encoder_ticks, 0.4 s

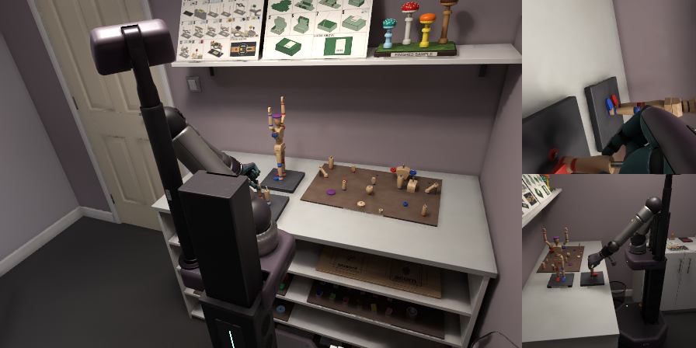R joints -97 36 -61 127 -52 16 64, 422 163 114, 19 -54 -82, 94 34 0, 6, tips 10 32 124, 15 61 126, 7 45 63, -10 43 56, -22 42 51. Torso joints 645. Base. Camera -644 -398 859, 77 39 -50, 39 -91 -10
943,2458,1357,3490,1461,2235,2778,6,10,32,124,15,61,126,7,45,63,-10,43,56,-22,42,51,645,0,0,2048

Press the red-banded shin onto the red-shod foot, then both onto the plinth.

1011,2417,1454,3489,1297,2299,2963,0,13,50,118,18,42,119,7,45,63,-10,43,56,-22,42,51,645,0,0,2048
